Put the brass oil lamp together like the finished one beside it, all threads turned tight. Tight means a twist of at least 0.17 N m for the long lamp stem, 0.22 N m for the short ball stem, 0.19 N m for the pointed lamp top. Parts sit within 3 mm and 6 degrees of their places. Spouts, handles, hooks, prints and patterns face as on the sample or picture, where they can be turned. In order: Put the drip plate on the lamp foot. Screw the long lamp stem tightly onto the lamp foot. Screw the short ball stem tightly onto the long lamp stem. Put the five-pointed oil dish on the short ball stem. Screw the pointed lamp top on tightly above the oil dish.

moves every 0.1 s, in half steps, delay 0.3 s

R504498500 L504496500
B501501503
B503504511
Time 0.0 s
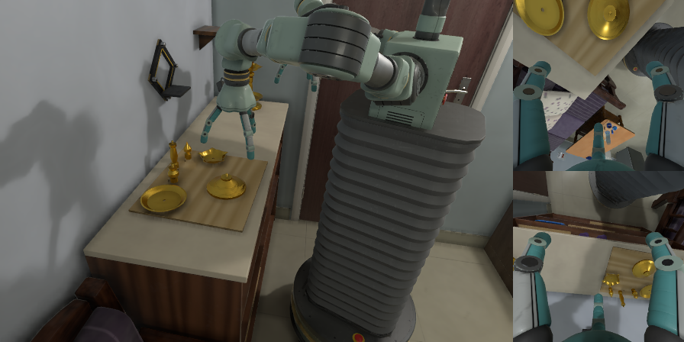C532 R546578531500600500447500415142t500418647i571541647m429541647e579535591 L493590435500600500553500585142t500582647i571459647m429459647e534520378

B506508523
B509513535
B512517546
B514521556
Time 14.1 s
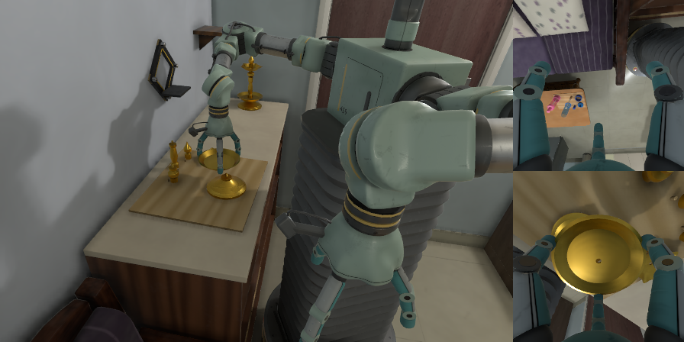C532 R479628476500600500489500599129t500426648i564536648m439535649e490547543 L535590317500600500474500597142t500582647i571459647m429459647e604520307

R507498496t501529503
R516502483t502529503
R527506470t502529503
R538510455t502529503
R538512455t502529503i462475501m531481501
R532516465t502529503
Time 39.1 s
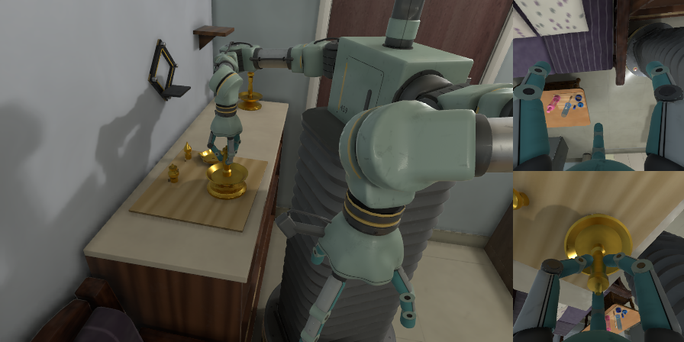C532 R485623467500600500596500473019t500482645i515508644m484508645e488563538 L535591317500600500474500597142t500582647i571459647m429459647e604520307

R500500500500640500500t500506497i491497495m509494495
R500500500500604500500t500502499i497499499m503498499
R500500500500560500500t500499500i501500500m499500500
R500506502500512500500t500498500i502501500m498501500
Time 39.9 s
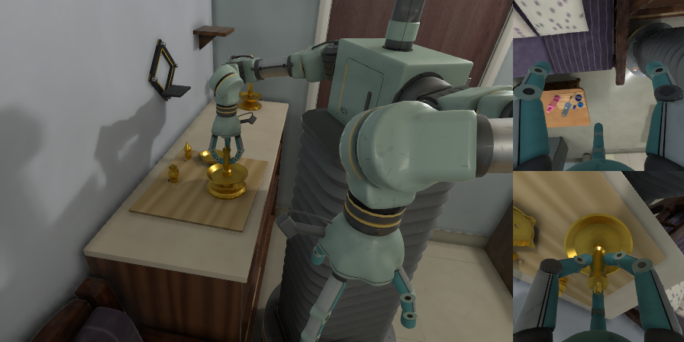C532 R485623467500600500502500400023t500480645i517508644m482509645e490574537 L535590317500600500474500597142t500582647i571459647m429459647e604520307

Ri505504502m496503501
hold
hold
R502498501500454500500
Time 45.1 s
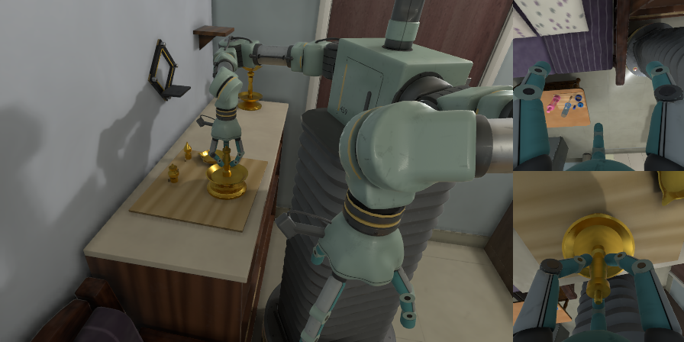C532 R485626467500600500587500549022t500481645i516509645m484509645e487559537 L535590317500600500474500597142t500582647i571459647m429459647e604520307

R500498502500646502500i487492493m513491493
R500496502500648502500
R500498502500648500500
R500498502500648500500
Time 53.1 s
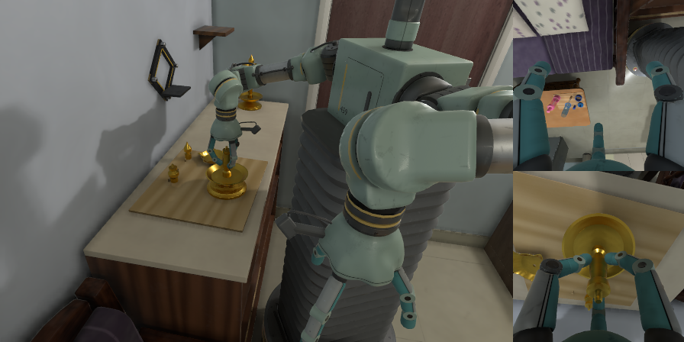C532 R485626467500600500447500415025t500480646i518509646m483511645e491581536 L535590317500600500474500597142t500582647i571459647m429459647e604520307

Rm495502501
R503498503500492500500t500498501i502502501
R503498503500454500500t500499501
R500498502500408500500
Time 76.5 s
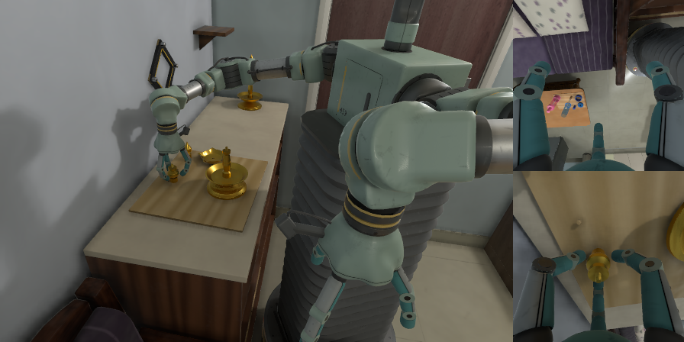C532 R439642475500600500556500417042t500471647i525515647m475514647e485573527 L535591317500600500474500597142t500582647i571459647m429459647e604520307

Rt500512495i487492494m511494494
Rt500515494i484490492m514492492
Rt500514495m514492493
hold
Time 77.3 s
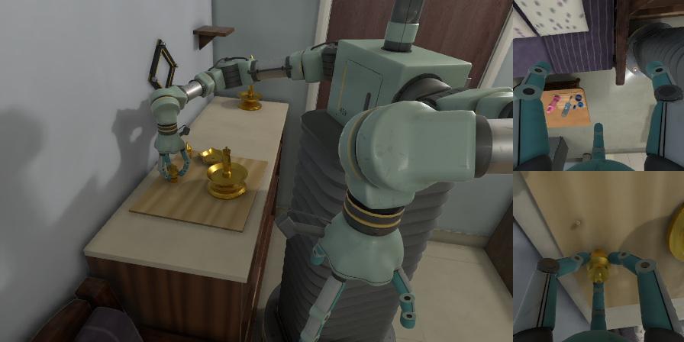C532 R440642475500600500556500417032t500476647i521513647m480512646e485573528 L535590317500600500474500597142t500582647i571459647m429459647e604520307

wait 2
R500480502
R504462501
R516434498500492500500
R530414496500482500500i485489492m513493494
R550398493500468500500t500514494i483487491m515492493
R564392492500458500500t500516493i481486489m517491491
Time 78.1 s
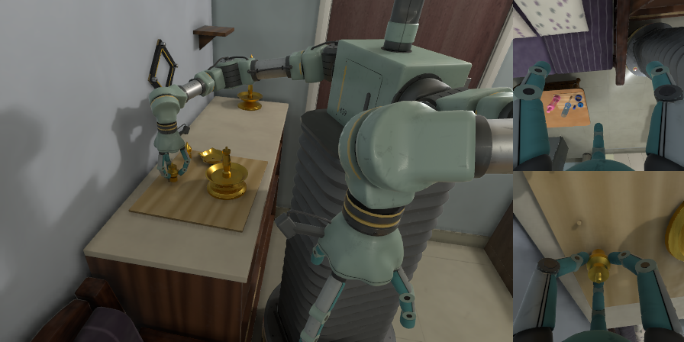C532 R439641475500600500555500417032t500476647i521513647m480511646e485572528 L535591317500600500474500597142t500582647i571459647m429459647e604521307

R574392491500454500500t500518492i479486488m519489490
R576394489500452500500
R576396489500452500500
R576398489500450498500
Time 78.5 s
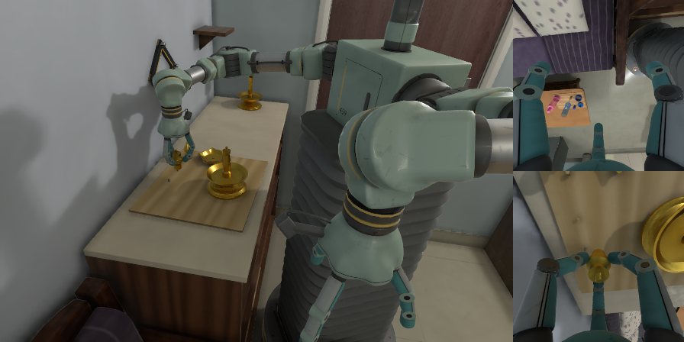C532 R446626474500600500567500426032t500476647i521512647m480512646e485564532 L535590317500600500474500597142t500582647i571459647m429459647e604520307

R576402491500450498500
R580408490500450498500
R590424487500452500500
R599442485500452500500
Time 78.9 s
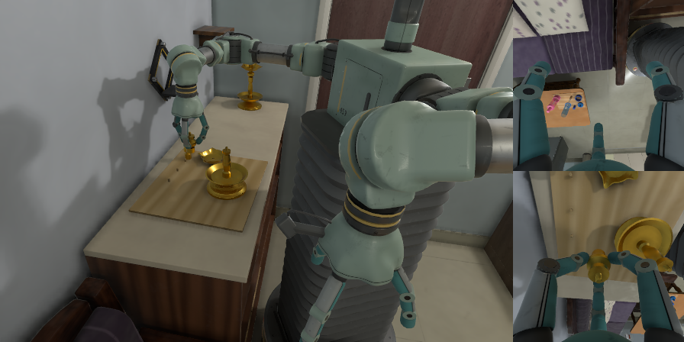C532 R458609472499600500585501447032t500476647i521512647m480512646e486553536 L535590317500600500474500597142t500582647i571459647m429459647e604520307

R601468484500456498500
R594488486500460498500
R568512491500472498500
R540526496500478500500
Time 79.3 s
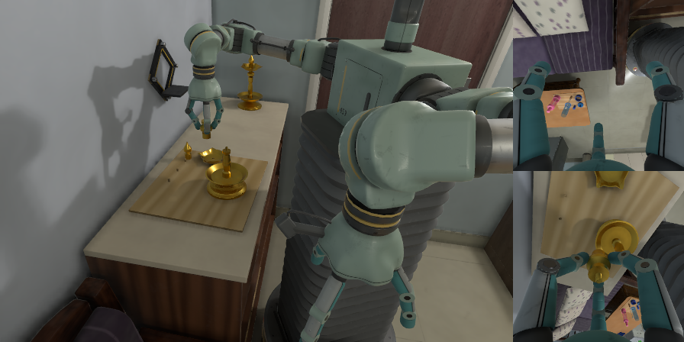C532 R472597469500600500596501472032t500476647i521512647m480512646e487545538 L535590317500600500474500597142t500582647i571459647m429459647e604520307

R516524500500450500500
R505514503500410498500
R503502503500374498500
R502496501498360499500
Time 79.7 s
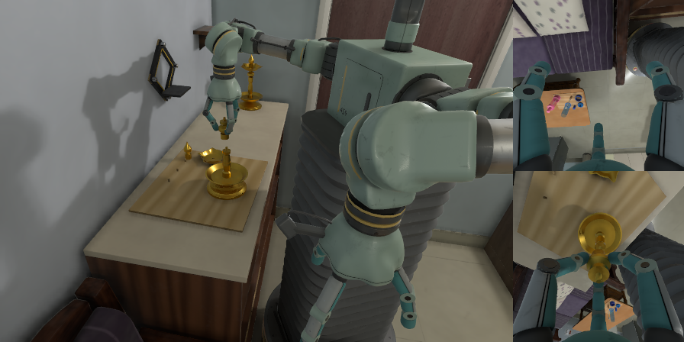C532 R484597467500600500600500491032t500476647i521512647m480512646e487545537 L535591317500600500474500597142t500582647i571459647m429459647e604520307

R502494501498356500500i480485488m518489491
R502496501498356500500
R500496502498354500500
R500496502500354500500
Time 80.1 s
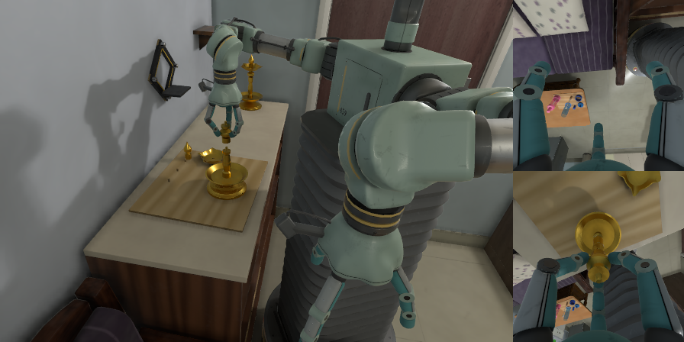C532 R485599467500600500588499548032t500476647i521512647m480512646e487543537 L535590317500600500474500597142t500582647i571459647m429459647e604520307

R500496502498354500500
R503496503498354500500
R503496503498354500500
R503494503500354500500
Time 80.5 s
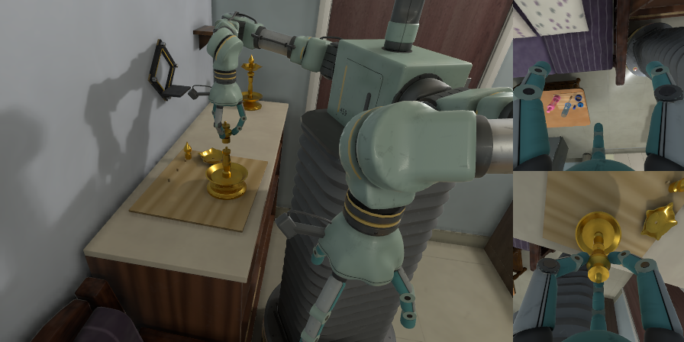C532 R485599467500600500525500597032t500476647i521512647m480512646e488539537 L535590317500600500474500597142t500582647i571459647m429459647e604520307

R502496501500356500500
R502496501500356500500
R502496501498354500500
R500496502498354500500
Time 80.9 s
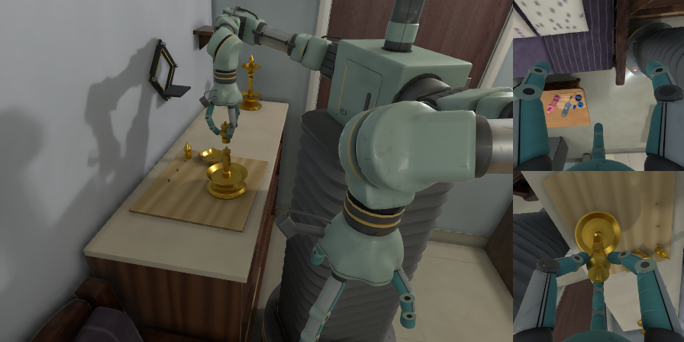C532 R485599467500600500446500584032t500476647i521512647m480512646e489535537 L535590317500600500474500597142t500582647i571459647m429459647e604520307

R503496503500354500500
R500496502500362500500
R502496501500400500500
hold
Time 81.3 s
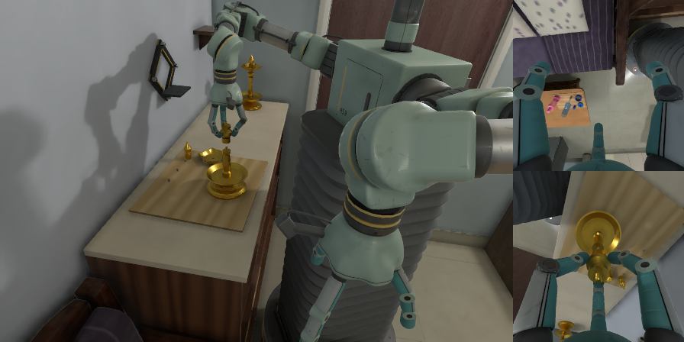C532 R485599467500600500402500517032t500476647i521512647m480512646e490531537 L535591317500600500474500597142t500582647i571459647m429459647e604520307

hold
R503496503500496500500
hold
hold
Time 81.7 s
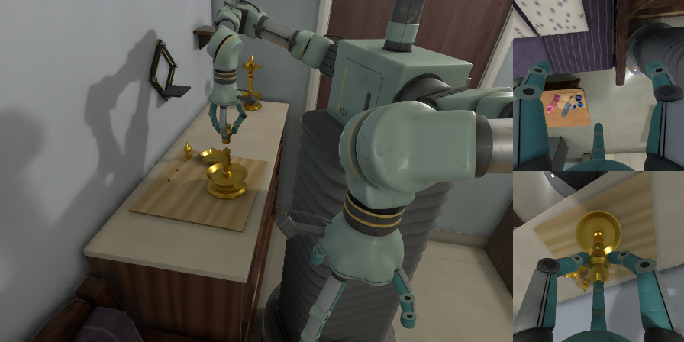C532 R485599467500600500410500456032t500476647i521512647m480512646e490529536 L535590317500600500474500597142t500582647i571459647m429459647e604520307

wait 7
R502506501
R502512501
R502518501
R500516502i479484487
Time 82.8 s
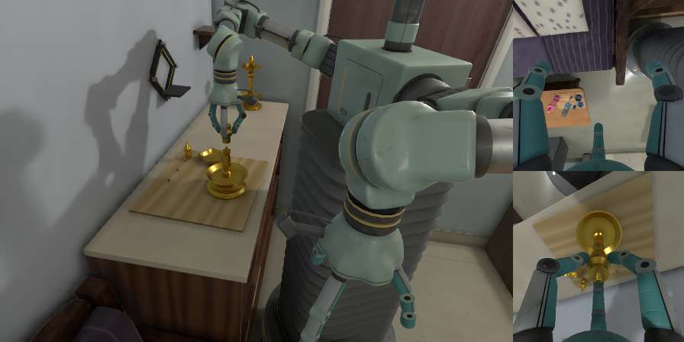C532 R485599467500600500411500455032t500476647i521512647m480512646e490529536 L535590317500600500474500597142t500582647i571459647m429459647e604520307

R500512502
R502510501
R502506501
R503506503
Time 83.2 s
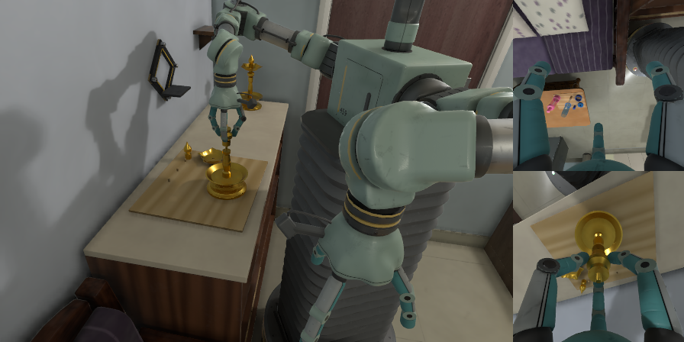C532 R485602467500600500411500455032t500476647i521512647m480512646e489530536 L535590317500600500474500597142t500582647i571459647m429459647e604520307

R503508503t501518492m517489491
R501510504
R500508502
hold
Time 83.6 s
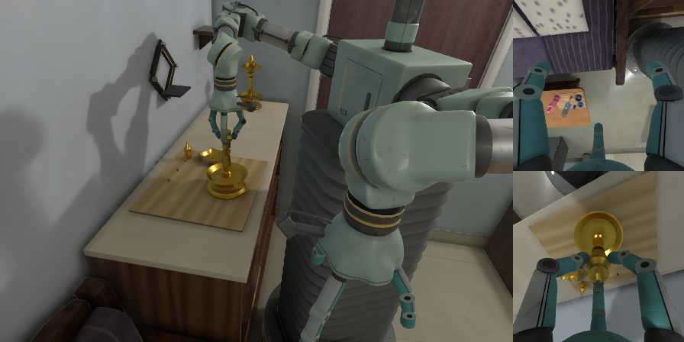C532 R485604467500600500411500455032t500476647i521512646m480511646e489532536 L535590317500600500474500597142t500582647i571459647m429459647e604520307

hold
R502500501500546500500i480486488m516490492
R502498501500592500500t501517493i481486489m515490493
R502498501500630500500
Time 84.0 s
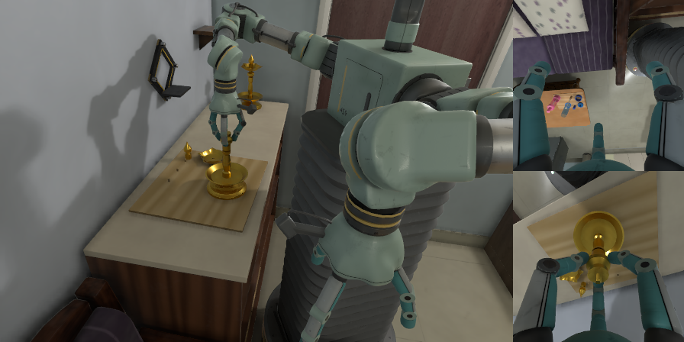C532 R485606467500600500411500455032t500475647i521512646m480511646e489533536 L535590317500600500474500597142t500582647i571459647m429459647e604520307

R502498501500642502500t501516494i482487490m514491494
R502498501500644502500
R502498501500646502500t501515494
R502498501500646500500t501515494i483487491e496520499
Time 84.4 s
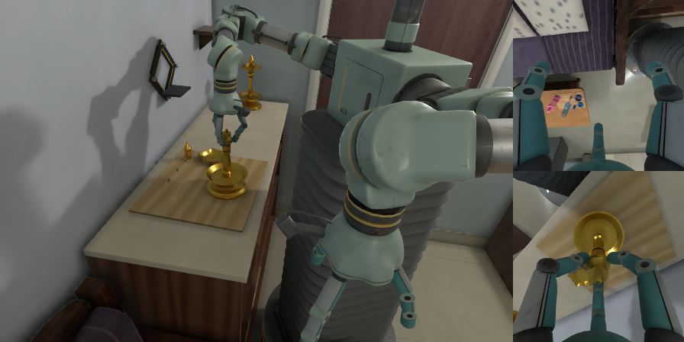C532 R485606467501600500400501492032t500475647i521512646m479511646e489535536 L535590317500600500474500597142t500582647i571459647m429459647e604520307

R502498501500646500500t501515494
R502498501500646500500
R502500501500646500500
R502500501500646502500
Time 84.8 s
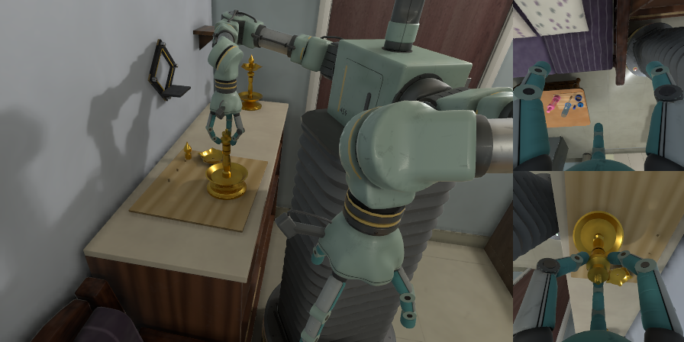C532 R485606467500600500426500567032t500475647i521512646m479511647e488539537 L535590317500600500474500597142t500582647i571459647m429459647e604520307

R502498501500646502500
R500498502500648500500
R500498502500648500500
R500498502500648500500
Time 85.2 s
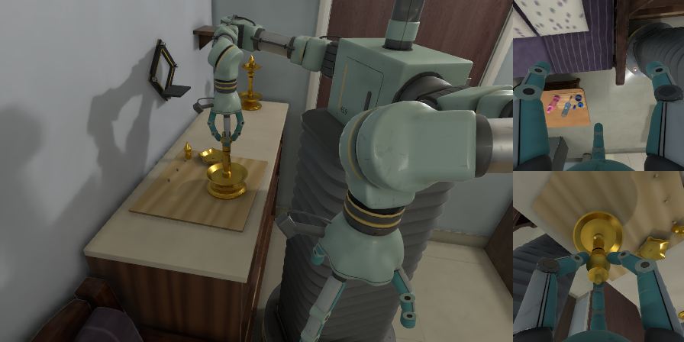C532 R485606467500600500499500600032t500476647i521512646m479512647e488542537 L535591317500600500474500597142t500582647i571459647m429459647e604520307

R500500502500646500500
R500500502500646500500
R500500502500646500500
R500498502502646500500
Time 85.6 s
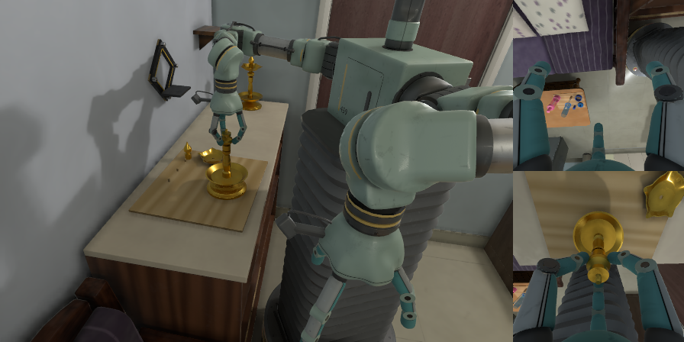C532 R485606467500600500573500568032t500476647i521512646m479512647e487548537 L535590317500600500474500597142t500582647i571459647m429459647e604520307

R500498502502646500500
R500500502500646500500
R501498504500646500500
R501498504500646500500
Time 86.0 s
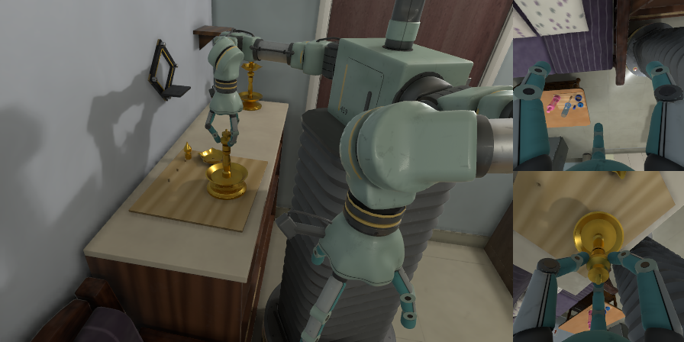C532 R485606467500600500600500492032t500476647i521512646m480512647e487553537 L535590317500600500474500597142t500582647i571459647m429459647e604520307

R503498503500646500500
R502500501500646500500
R503502503500640500500t501511496i487490494m510493496
R503500503500604500500t500504499i495497498m503498499
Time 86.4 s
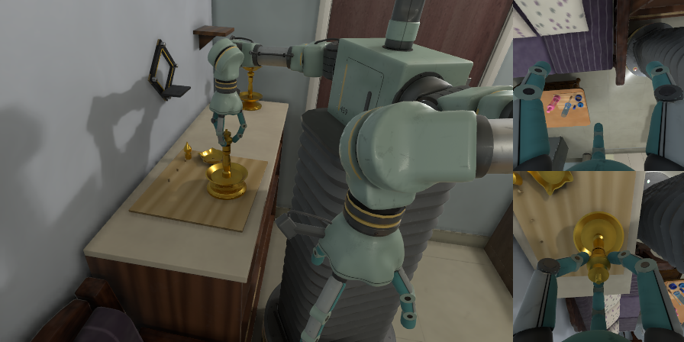C532 R485606467500600500562500421032t500476647i521512646m480512647e487559536 L535591317500600500474500597142t500582647i571459647m429459647e604520307

R503500503500562500500t500499500i500501500m499500500
Rt500498500i502501500m498501500
Rt500497500i503501500m497501500
Rt500496500i504502500m497502500
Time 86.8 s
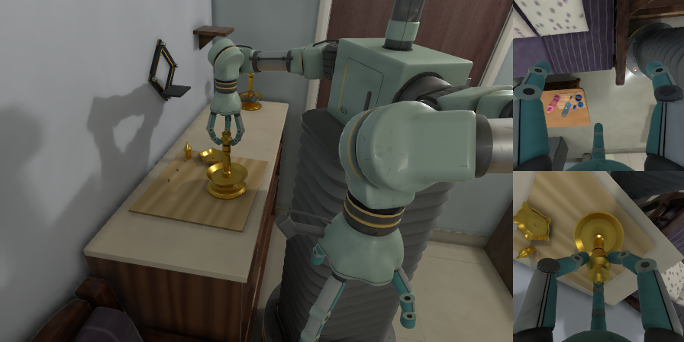C532 R485606467500600500484500401034t500475647i522513647m479512647e487566535 L535590317500600500474500597142t500582647i571459647m429459647e604520307

Rt500492500i507504500m493504500
hold
R500498502500500500500
Rt500499500i501501500
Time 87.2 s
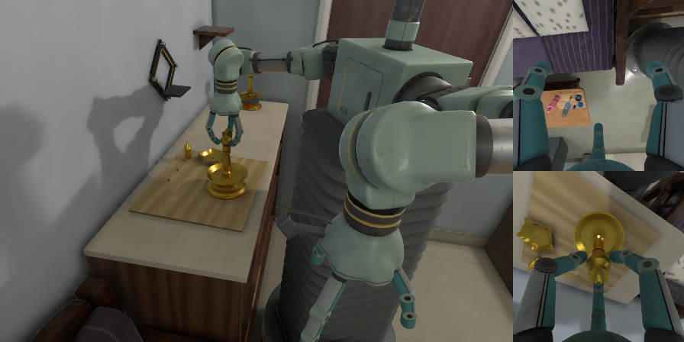C532 R485606467500600500478500403040t500472647i524514647m476514647e487566535 L535591317500600500474500597142t500582647i571459647m429459647e604520307

hold
R502498501500476500500
R502498501500434500500
R503498503500394500500
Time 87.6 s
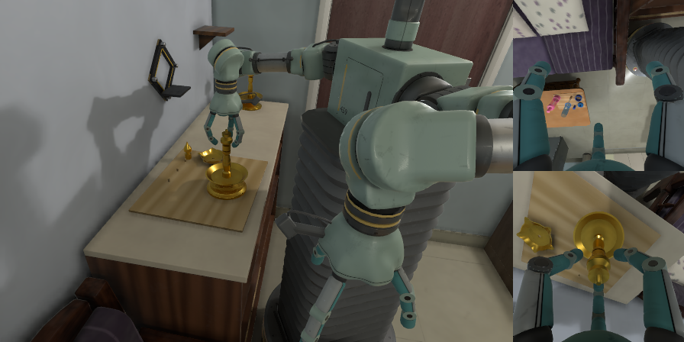C532 R485606467500600500478500403053t500465647i530517647m470517647e487566535 L535590317500600500474500597142t500582647i571459647m429459647e604520307

R503498503500370500500
R503498503500364500500
R502498501500362500500
R500496502500362498500
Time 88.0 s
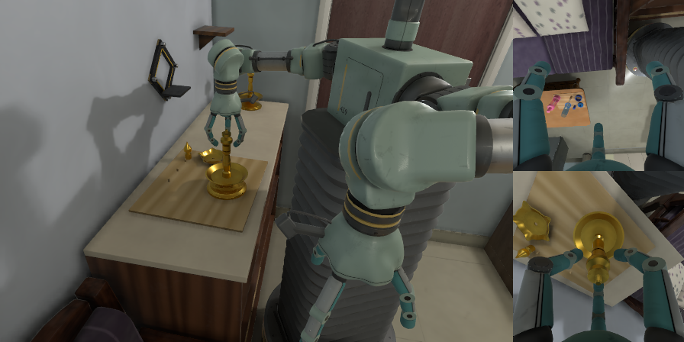C532 R485606467500600500506500400053t500465647i530517647m470517647e487564535 L535590317500600500474500597142t500582647i571459647m429459647e604520307

R500496502498360499500
R501496504498360499500
R503498503498362500500
R503498503500362500500
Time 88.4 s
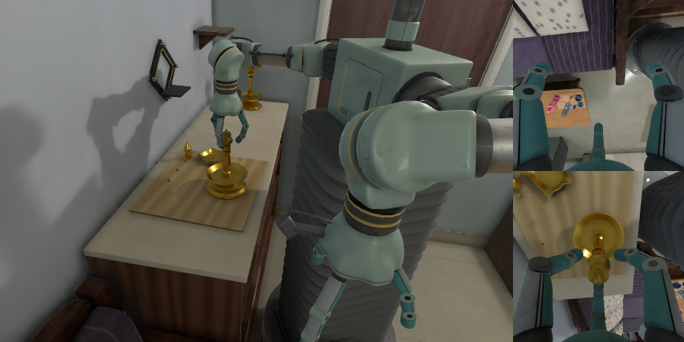C532 R485606467500600500574500433053t500465647i530517647m470517647e487557536 L535590317500600500474500597142t500582647i571459647m429459647e604520307

R502498501500362500500
R500498502500360500500
R502498501498360500500
R500498502498360500500
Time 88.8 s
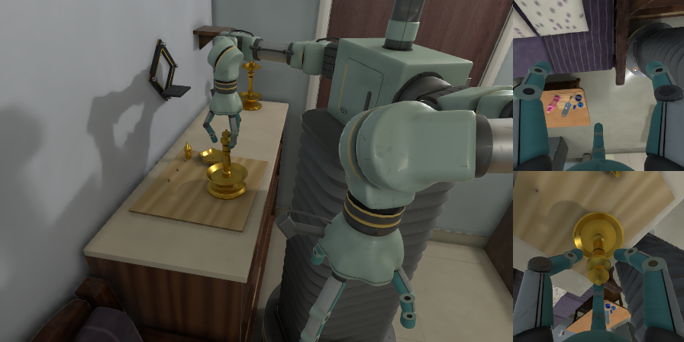C532 R485606467500600500600500505053t500465647i530517647m470517647e487552537 L535590317500600500474500597142t500582647i571459647m429459647e604520307

R503498503498362500500
R501498504498362500500
R503498503500362500500
R502498501500360500500
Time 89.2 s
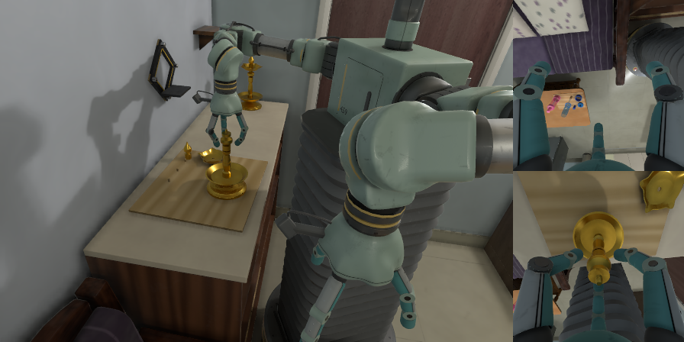C532 R485606467500600500567500575053t500465647i530517647m470517647e487546537 L535591317500600500474500597142t500582647i571459647m429459647e604520307

R502498501500360500500
R502498501498360500500
R500496502498360500500
R501498504500360500500
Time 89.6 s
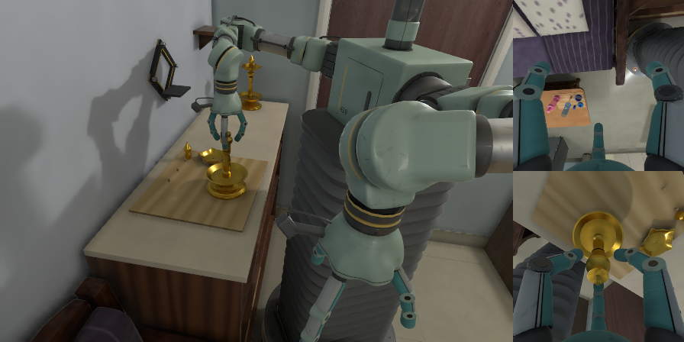C532 R485606467500600500494500600053t500465647i530517647m470517647e488542537 L535590317500600500474500597142t500582647i571459647m429459647e604520307

R501498504500362500500
R502498501500362500500
R502498501500362500500
R502498501500360500500t500510500i492495500m508495500
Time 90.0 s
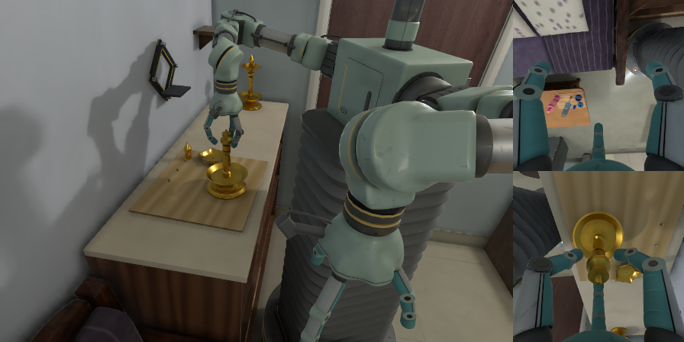C532 R485606467500600500425500566053t500465647i530517647m470517647e488537537 L535590317500600500474500597142t500582647i571459647m429459647e604520307

R501498504500360500500t500503499i497498499m503498499
R503498503500386498500t500507498i492495497m509495497
R500498502500430500500t500506500i495497500m505497500
R502498501500496500500t500504501i497499501m503498501
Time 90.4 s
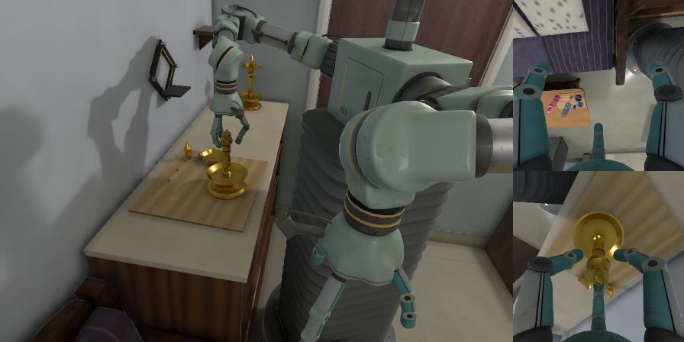C532 R485606467500600500400500494049t500468647i528516647m472516647e488533536 L535590317500600500474500597142t500582647i571459647m429459647e604520307

R502498501500562500500t500503501i503502501m498502501
R502498501500612500500t500503498i496497498m505498498
R500500502500638500500t500508496i490494496m511494495
R500498502500646500500t500506497i492495497m509495496
